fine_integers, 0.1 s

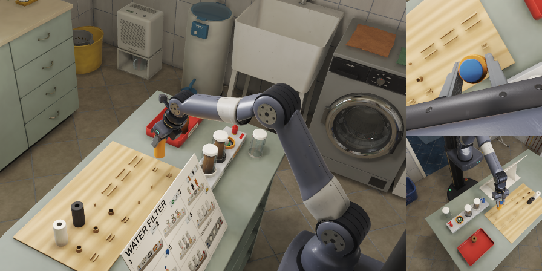R 697 -159 188, 38 -10 -92, -28 -96 -1, 37. Base. Camera 155 884 1198, 27 -72 -64, -90 -43 10
69698,-15851,18793,29983,-4227,6184,3719,0,0,0

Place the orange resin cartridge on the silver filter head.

67247,-20562,19903,29600,-5339,6018,2753,0,0,0
